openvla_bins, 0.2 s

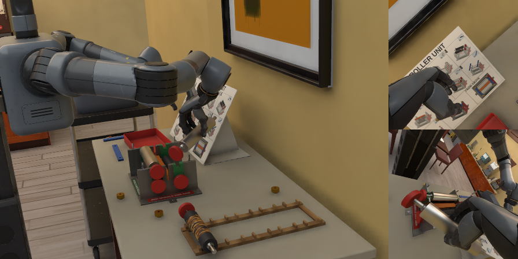R 6 7 1512, 19 88 44, -84 -9 54, 33, tips 17 21 124, 26 71 125, 6 71 124, -15 70 121. L -51 -91 1867, 7 95 30, -98 12 -16, 30, tips 17 -24 123, 26 -70 125, 6 -70 125, -15 -70 121. Base. Camera 666, -8 -95 -31

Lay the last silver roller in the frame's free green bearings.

106 119 146 119 70 127 50 128 128 128 128 128 128 128 128 128 128 128 128 128 128 128 128 128 128 80 128 128 128 128 128 128 128 128 128 128 128 128 128 128 128
